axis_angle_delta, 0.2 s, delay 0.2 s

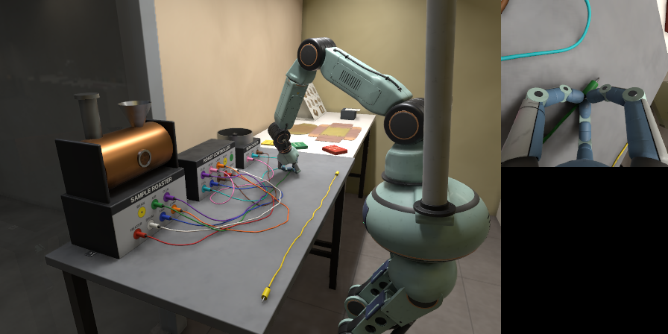R 428 -330 10, -7 -58 -81, -92 -27 28, 6, tips 0 -10 132, 10 6 131, -8 6 132. Base. Camera 4 1033 534, 40 -85 -34, -91 -42 -1

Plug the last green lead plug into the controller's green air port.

position: 0.3 1.0 4.5; rotation: -0.31 -0.20 0.93 11.2; gripper: 0.0; thumb: 0.0 0.4 -0.2; index: -0.4 -0.3 -0.2; middle: 0.6 -0.5 -0.4
base: 0.0 0.0 0.0
